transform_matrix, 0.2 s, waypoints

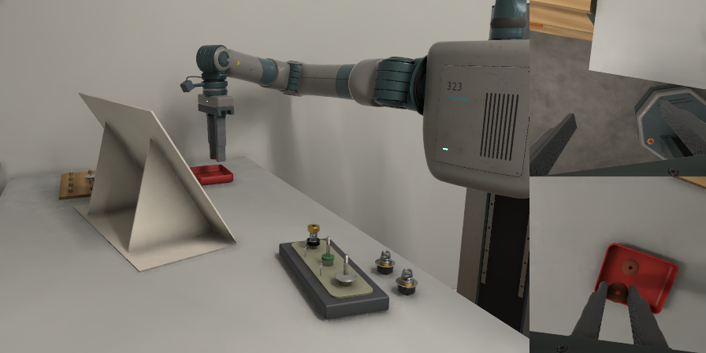R 349 -617 71, 0 1 -100, -13 -99 -1, 31. L 445 371 198, 0 0 -100, 0 -100 0, 128. Base. Camera 1051 489 361, -60 -76 -26, -79 62 -1
right matrix: 0.991 -0.130 -0.002 0.349 -0.130 -0.991 0.006 -0.617 -0.003 -0.005 -1.000 0.071; gripper: 0.031
left matrix: 1.000 0.001 -0.001 0.445 0.001 -1.000 0.000 0.371 -0.001 0.000 -1.000 0.198; gripper: 0.128
base: 0.000 0.000 0.000

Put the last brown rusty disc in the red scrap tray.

right matrix: 0.995 -0.104 0.004 0.339 -0.104 -0.995 0.001 -0.648 0.003 -0.001 -1.000 0.064; gripper: 0.001
left matrix: 1.000 0.001 -0.002 0.446 0.001 -1.000 -0.002 0.371 -0.002 0.002 -1.000 0.198
